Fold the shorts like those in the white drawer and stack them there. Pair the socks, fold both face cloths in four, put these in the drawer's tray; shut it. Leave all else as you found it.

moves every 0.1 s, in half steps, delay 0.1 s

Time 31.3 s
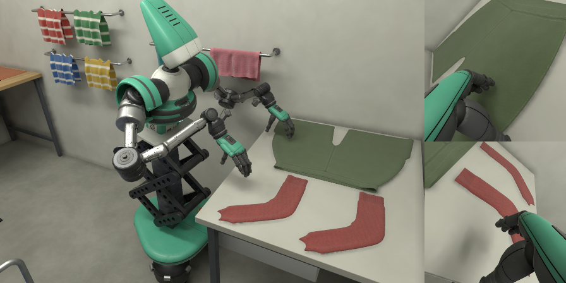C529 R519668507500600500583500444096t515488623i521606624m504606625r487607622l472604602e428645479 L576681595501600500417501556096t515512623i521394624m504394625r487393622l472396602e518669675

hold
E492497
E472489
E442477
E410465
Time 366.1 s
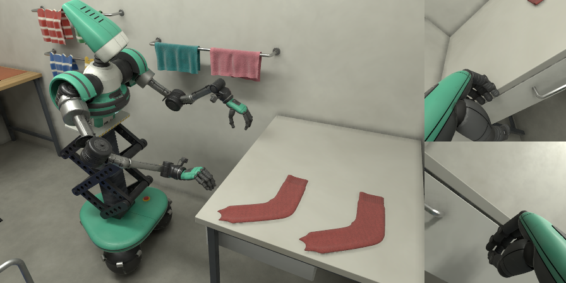C529 R494706527570562465556422473000t513539622i522553625m504553625r488554622l472556609e384652513 L530673599505600498408506538050t515486624i521421625m504421625r488420622l473418610e446662660

R457444490512496525500t500493501i499508500m500507500r500507500l500507500e458444449
R461444487512496527500t501496500i499505500m500506500r500506500l501507500e460440455
R463448487512496527500t501495500i499505500m500506500r500506500l500507500e463444463
R465454487512498527500i500504500m500505500r500504500
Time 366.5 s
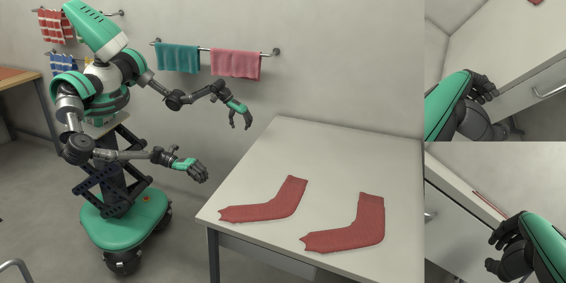C529 R484695526557578473571437468022t513528624i521565625m504564625r488565622l472565609e374641502 L530673599505600498408506538050t515486624i521421625m504421625r488420622l473418610e446662660

R467458487510498527500t501496500i500504500m500505500r500504500l500505500
R469460487510498527500t501496500i500505500m500505500r500505500l500505500
R469460487510498527500t501496500m500504500
R469462485512500527500t500495500i500504500m500505500r500505500l500505500
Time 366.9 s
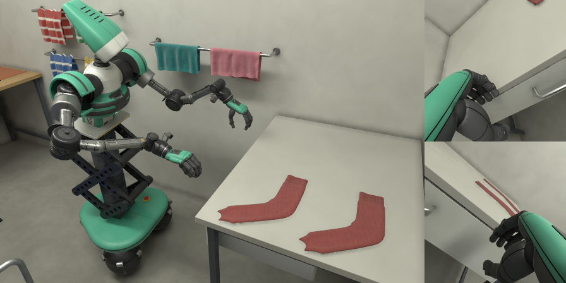C529 R476686524541589482582455465032t514523624i521571625m504570625r487570622l472573609e367631497 L530673599505600498408506538050t515486624i521421625m504421625r488420622l473418610e446662660

R471464484512500527500i500503500r500504500
R472466482510498527500t500496501i500505500m500505500r500505500l500505500
R474466482510498527500t500497501
R477472484510500525500t501496500i500504500m500504500r500504500l500504500
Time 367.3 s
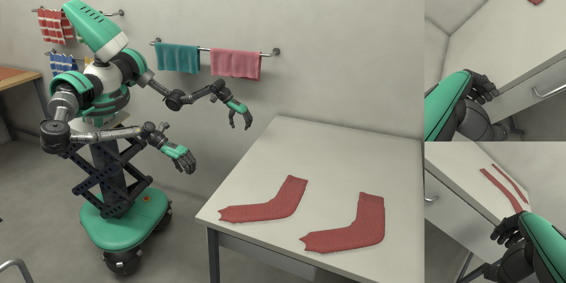C529 R469679521523597490589475463043t514518624i521575626m504576625r487576622l472578610e362624494 L530673599505600498408506538050t515486624i521421625m504421625r488420622l473418610e446662660

R483478487508500521500
R489486491505500514500
hold
R498498498500500502500
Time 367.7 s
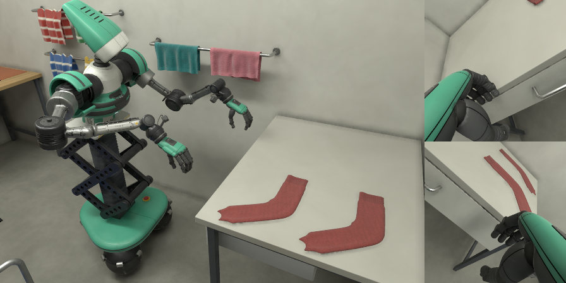C529 R465674519509600496592491463050t515514624i521579626m504579625r487580622l472582610e361620494 L530673599505600498408506538050t515486624i521421625m504421625r488420622l473418610e446662660

hold
hold
R500494502 L500492500
R500478502e494506504 L500476500e496476494
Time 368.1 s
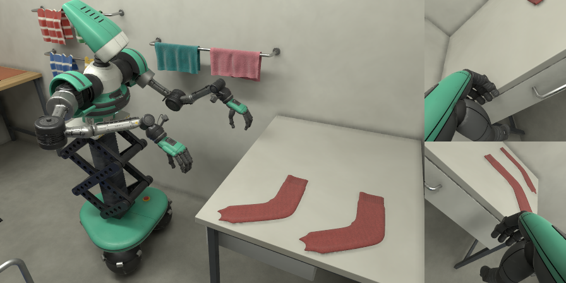C529 R464674519508600496592491463050t515514624i521579626m504579625r487580622l472582610e361620494 L530673599505600498408506538050t515486624i521421625m504421625r488420622l473418610e446662660

R500458500500500498500e489508511 L498456500e489454491
R498446498e487500513 L498440500e487440491
R496446500e491500515 L496446502e489444491
R498456500e495496514 L500456500e489448493
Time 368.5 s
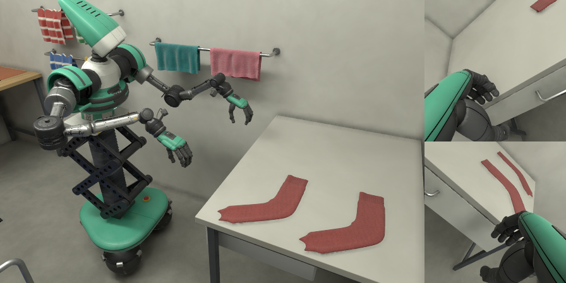C529 R465666519509600496592491463050t515514624i521579626m504579625r487580622l472582610e359620495 L530665599506600498408506538050t515486624i521421625m504421625r488420622l473418610e445654658

R500466500e495494516 L502466500e488452495
R502472500e498498518 L502472500e485454493
R500482500500502502500e496504522 L500482500e484458495
R498496498e498518518 L498496500e490478497
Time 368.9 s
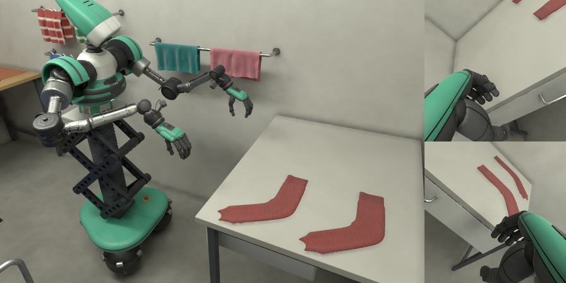C529 R465657519508600496593491463050t515514624i521579626m504579625r487580622l472582610e358620499 L530656599505600498408506538050t515486624i521421625m504421625r488420622l473418610e443643656

Re499518508
hold
L504496500500500500500
hold
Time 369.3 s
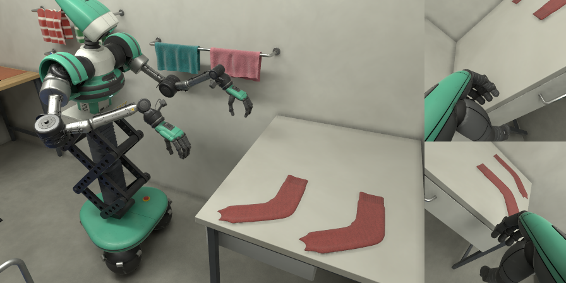C529 R464657519507600496592492463050t515514624i521579626m504579625r487580622l472582610e358622501 L530656599505600498408506538050t515486624i521421625m504421625r488420622l473418610e441640656

hold
R498498502 B502499500
B506498500
B510497499
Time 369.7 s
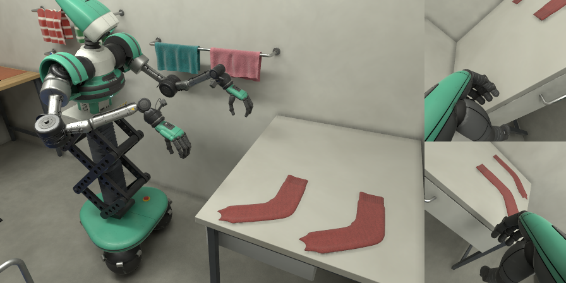C529 R464656519508600496592491462050t515514624i521579626m504579625r487580622l472582610e358622501 L530656599505600498408506538050t515486624i521421625m504421625r488420622l473418610e442640656

B513495499
B516494499
B519493498
B522492498
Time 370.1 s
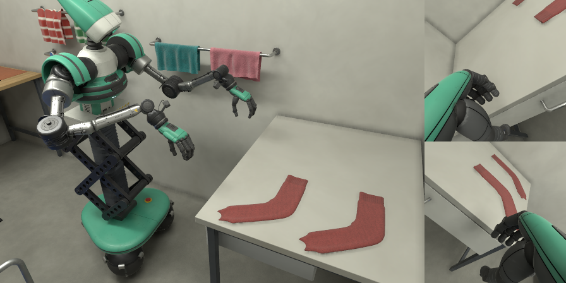C529 R469657515508600496592491462050t515514624i521579626m504579625r487580622l472582610e362622497 L534656595505600498408505538050t515486624i521421625m504421625r488420622l473418610e446640652

B525491498
B528490498
B531489497
L500500498 B533488497
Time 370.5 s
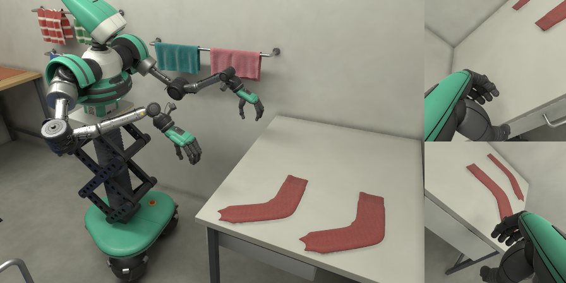C529 R476656506508600496592491462050t515514624i521579626m504579625r487580622l472582610e370622490 L542656587505600498408506538050t515486624i521421625m504421625r488420622l473418610e455640644

B535488497
B536487497
B538486497
B539486497
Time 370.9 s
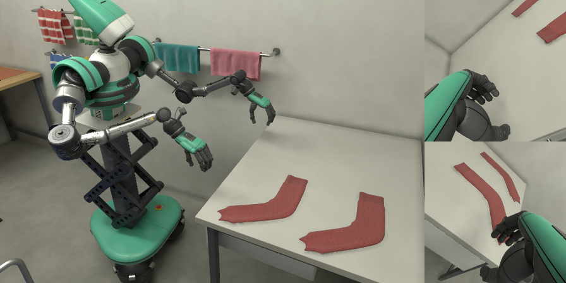C529 R488657493508600496592491461050t515514624i521579626m504579625r487580622l472582610e383622476 L555656573505600498408505539050t515486624i521421625m504421625r488420622l473418610e470640629

B540486497
B541486497
B542485497
B541485497
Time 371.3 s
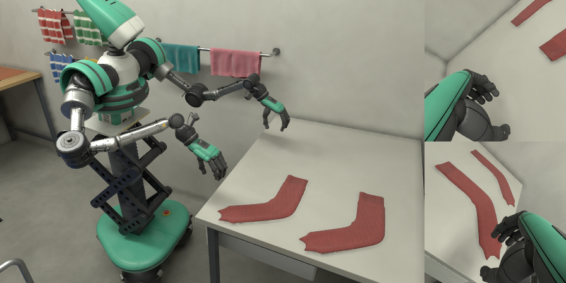C529 R501657480508600496591491460050t515514624i521579626m504579625r487580622l472582610e396622463 L568656559505600498409505540050t515486624i521421625m504421625r488420622l473418610e484640616

B541485496
B540486496
B540486497
B538486497
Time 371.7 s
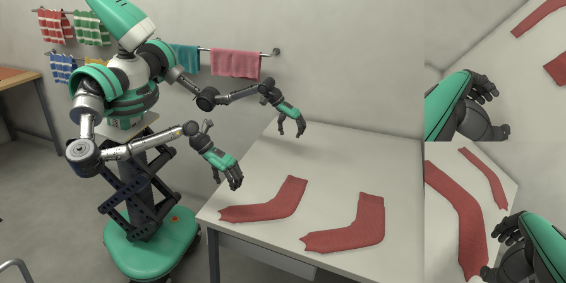C529 R512657467507600496591491459050t515514624i521579626m504579625r487580622l472582610e405622454 L580656545505600498409505541050t515486624i521421625m504421625r488420622l473418610e494640606

B537486497
B535487497
B534488498
B531489497
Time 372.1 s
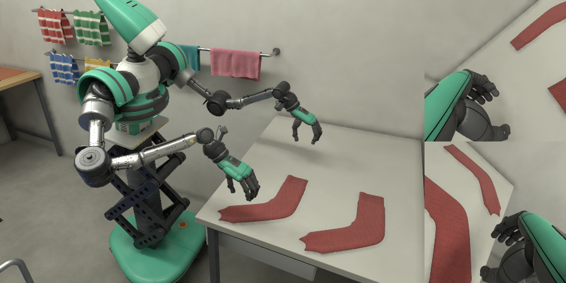C529 R524657453507600496590492458050t515514624i521579626m504579625r487580622l472582610e418622439 L593656531505600498409505542050t515486624i521421625m504421625r488420622l473418610e509640590

B528490498
B526491498
B523492498
B520493498
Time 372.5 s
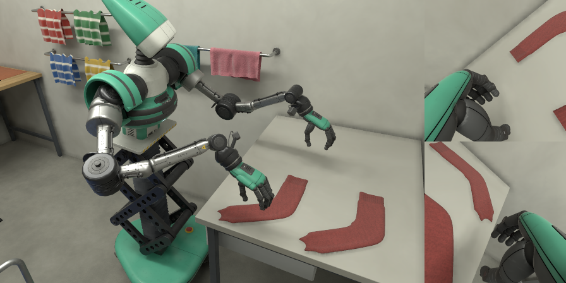C529 R532657445507600496590492458050t515514624i521579626m504579625r487580622l472582610e425622433 L601656522505600498410505542050t515486624i521421625m504421625r488420622l473418610e516640583

B517494499
B514495499
B510497499
B506498499
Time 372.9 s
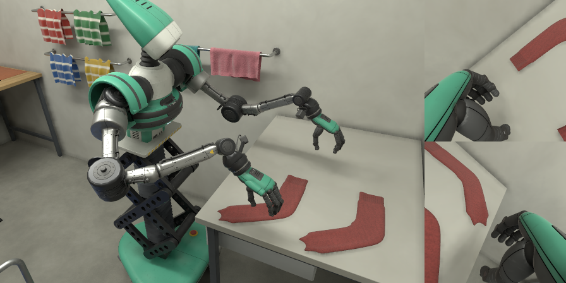C529 R537657439507600496590492457050t515514624i521579626m504579625r487580622l472582610e430622427 L607656515505600498410505543050t515486624i521421625m504421625r488420622l473418610e522640577

hold
hold
B501500500
B502499500
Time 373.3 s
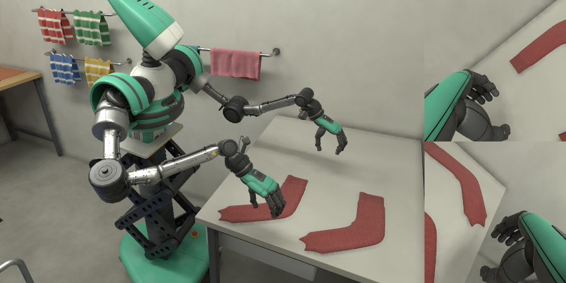C529 R538657437507600496590492457050t515514624i521579626m504579625r487580622l472582610e431622426 L608656514505600498410505543050t515486624i521421625m504421625r488420622l473418610e523640576

B503499500
B504498500
B505498500
B506498500
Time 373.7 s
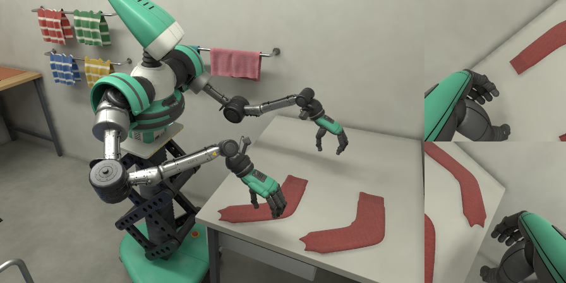C529 R539657437507600496590491457050t515514624i521579626m504579625r487580622l472582610e432622425 L609656513505600498410505543050t515486624i521421625m504421625r488420622l473418610e524640575

B506498499
B507498499
B507498499
B508497499
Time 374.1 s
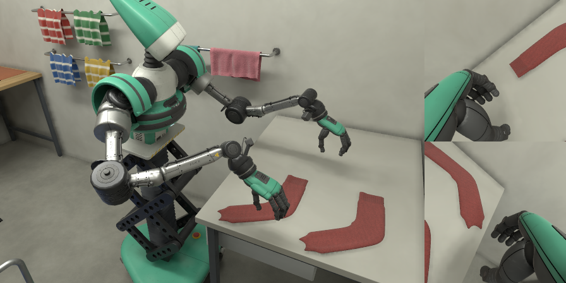C529 R541657434507600496590491457050t515514624i521579626m504579625r487580622l472582610e433622423 L611656511505600498410505543050t515486624i521421625m504421625r488420622l473418610e526640573

B509496499
B509497500
B509497500
B510497499
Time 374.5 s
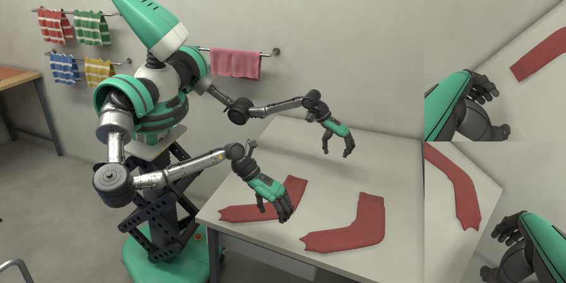C529 R543657431507600496590491457050t515514624i521579626m504579625r487580622l472582610e436622420 L613656508505600498410505543050t515486624i521421625m504421625r488420622l473418610e529640570

B510496499
B510496499
B510496499
B511496499
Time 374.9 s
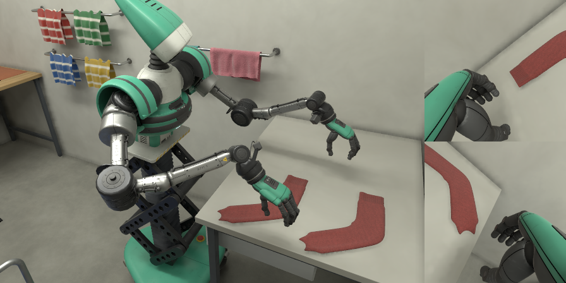C529 R546657428507600496590491457050t515514624i521579626m504579625r487580622l472582610e439622417 L617656504505600498410505544050t515486624i521421625m504421625r488420622l473418610e532640567

B511496499
B510497499
B509497499
B509497500
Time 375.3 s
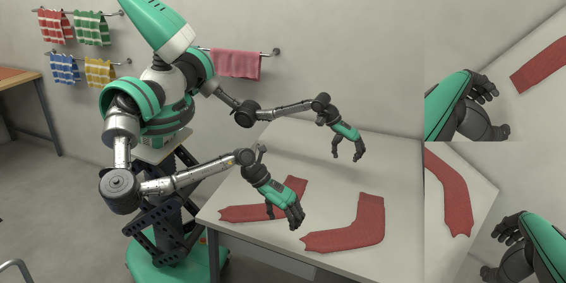C529 R550657424507600496590492456050t515514624i521579626m504579625r487580622l472582610e442622413 L620656500505600498410505544050t515486624i521421625m504421625r488420622l473418610e536640562

B509497500
B509497499
B509497499
B508497499
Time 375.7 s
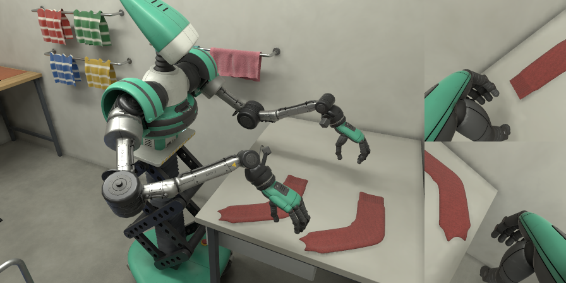C529 R552657421507600496589491456050t515514624i521579626m504579625r487580622l472582610e444622411 L623656497505600498410505544050t515486624i521421625m504421625r488420622l473418610e539640560

B507497500
B506498500
B505498500
B505498499
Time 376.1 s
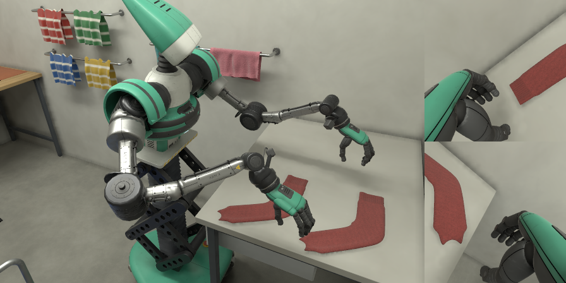C529 R554657419507600496589492456050t515514624i521579626m504579625r487580622l472582610e447622409 L625656495505600498410505544050t515486624i521421625m504421625r488420622l473418610e541640557

B504498499
B503499500
B502499500
hold
